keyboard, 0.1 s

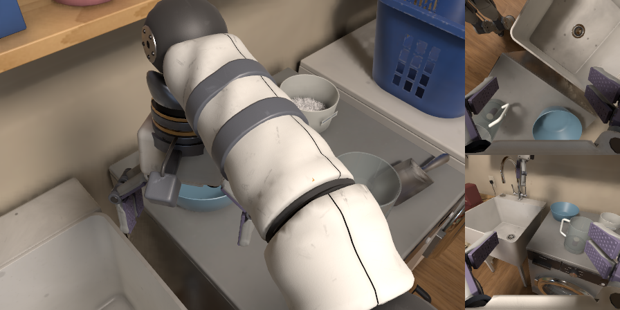R 394 365 167, -85 29 44, 45 -2 89, 120. L -40 415 269, -3 99 -16, -98 0 20, 120. Camera 1563, 2 73 68, 100 -3 0

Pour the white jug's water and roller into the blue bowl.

L> a1 f17 s5 k4 e6 j1
